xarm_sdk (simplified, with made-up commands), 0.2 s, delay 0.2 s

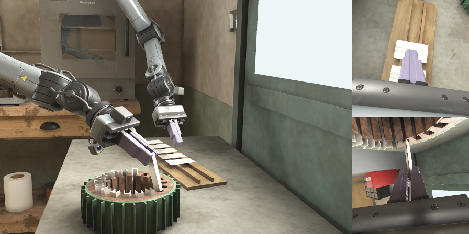R 491 -358 140, 86 -17 -49, 19 98 0, 10. L 426 21 76, 49 -51 -71, -72 -69 0, 0. Base. Camera 785 -1033 353, -32 93 -18, 94 33 1
right.set_servo_cartesian([490.7, -358.4, 139.8, 179.5, 60.7, 168.5])
right.set_gripper_position(87)
left.set_servo_cartesian([426.0, 20.7, 76.1, -179.9, -45.0, -46.1])
left.set_gripper_position(0)
base.move(0.0, 0.0, 0.0)

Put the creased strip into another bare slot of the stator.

right.set_servo_cartesian([498.3, -360.0, 127.7, 179.5, 54.2, 168.5])
right.set_gripper_position(62)
left.set_servo_cartesian([426.0, 20.8, 76.2, -179.9, -45.0, -46.1])
